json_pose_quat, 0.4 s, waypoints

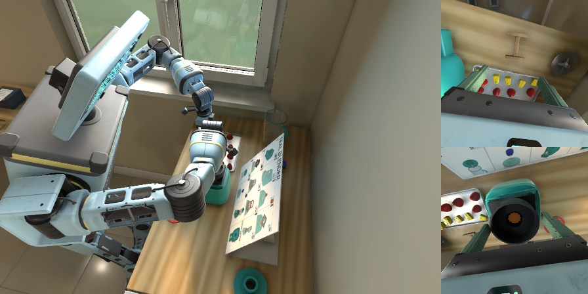R 457 62 153, 0 0 -100, -20 -98 0, 108. L 428 309 111, 1 0 -100, 25 97 1, 103. Base. Camera 447 -607 1005, 4 68 -74, 100 -5 1
{"right": {"position": [0.457, 0.062, 0.153], "rotation": [0.002, -0.995, 0.102, 0.000], "gripper": 0.108}, "left": {"position": [0.428, 0.309, 0.111], "rotation": [0.004, 0.126, 0.992, 0.003], "gripper": 0.103}, "base": [0.000, 0.000, 0.000]}

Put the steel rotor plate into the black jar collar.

{"right": {"position": [0.457, 0.051, 0.181], "rotation": [0.003, -0.995, 0.102, 0.000]}, "left": {"position": [0.432, 0.335, 0.105], "rotation": [0.004, 0.042, 0.999, 0.003], "gripper": 0.061}}
